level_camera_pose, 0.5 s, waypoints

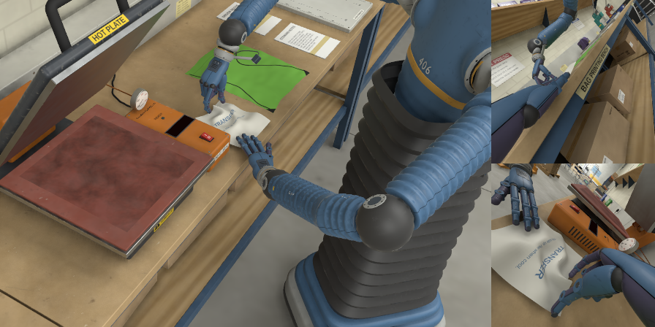R 41 1283 1654, 5 100 -4, -57 -1 -82, 38, tips 15 2 143, 15 75 142, 7 35 70, -9 34 60. L 176 1364 1422, -14 90 42, 27 44 -86, 31, tips 62 -120 84, 27 -160 111, 4 -172 118, -18 -163 112. Camera 2157, 7 68 73, 99 -11 0
R510821663505600496443499418038t500500500i500500500m500500500r500500500 L544841605486590542527544414031t500500500i500500500m500500500r500500500

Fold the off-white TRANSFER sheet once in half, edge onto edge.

R510820663513599506443512419033t500506501i500502500m500499507r500498507 L544842605488592538528540413017m500516515r500501501
